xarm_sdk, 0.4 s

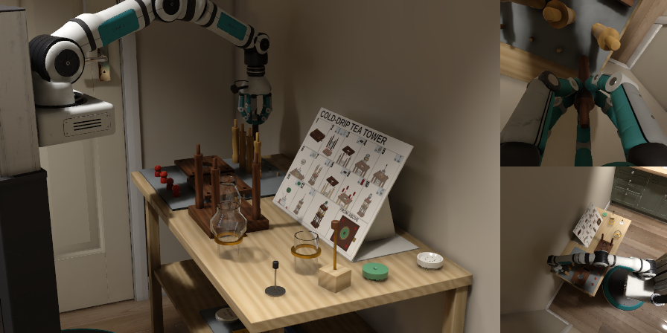R 770 94 147, 0 0 -100, 72 69 0, 16, tips 0 -16 145, 16 -5 145, 10 13 145, -10 13 145, -15 -5 145. Base. Camera -603 -1648 715, 58 75 -31, 79 -61 0
arm.set_servo_cartesian([769.8, 93.7, 146.8, 179.9, -0.1, 134.0])
arm.set_gripper_position(87)
arm.move_thumb(0.0, -15.6, 144.9)
arm.move_index(15.6, -5.3, 145.3)
arm.move_middle(10.3, 13.2, 145.3)
arm.move_ring(-9.5, 12.8, 145.1)
arm.move_little(-14.5, -4.8, 145.4)
base.move(0.0, 0.0, 0.0)

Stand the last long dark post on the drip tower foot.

arm.set_servo_cartesian([769.6, 67.8, 198.7, 179.9, -0.1, 133.2])
arm.set_gripper_position(89)
arm.move_thumb(0.0, 8.6, 127.0)
arm.move_index(-19.0, 6.3, 116.1)
arm.move_middle(-13.2, -16.3, 114.3)
arm.move_ring(12.1, -16.6, 115.1)
arm.move_little(20.1, 7.4, 114.2)
base.move(-0.1, 0.1, 0.0)
